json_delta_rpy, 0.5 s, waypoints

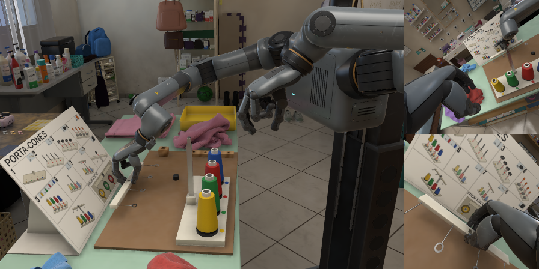R 657 -153 69, 1 0 -100, 91 -42 1, 14, tips 17 30 123, 25 61 124, 6 61 125, -13 42 58. L 391 218 340, 0 0 -100, -97 24 0, 34, tips 17 -21 124, 26 -72 124, 6 -73 125, -13 -40 66. Camera 749 888 623, -29 -88 -37, -95 32 -3

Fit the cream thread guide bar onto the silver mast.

{"right": {"position": {"x": -4.2, "y": 3.8, "z": 126.5}, "rotation": {"roll": 0.1, "pitch": 0.5, "yaw": -0.5}, "grip": 0.00, "thumb": {"thumb_x": 2.8, "thumb_y": 22.3, "thumb_z": -7.9}, "index": {"index_x": -1.0, "index_y": -11.1, "index_z": -3.9}, "middle": {"middle_x": 0.0, "middle_y": -11.8, "middle_z": -5.2}, "ring": {"ring_x": 0.1, "ring_y": 0.2, "ring_z": -0.4}}, "left": {"position": {"x": -0.2, "y": 0.2, "z": 0.1}, "thumb": {"thumb_x": 0.1, "thumb_y": 0.1, "thumb_z": 0.0}, "index": {"index_x": 0.4, "index_y": 0.0, "index_z": 0.0}, "middle": {"middle_x": 0.0, "middle_y": -0.1, "middle_z": 0.0}, "ring": {"ring_x": -0.2, "ring_y": -0.4, "ring_z": -0.3}}}
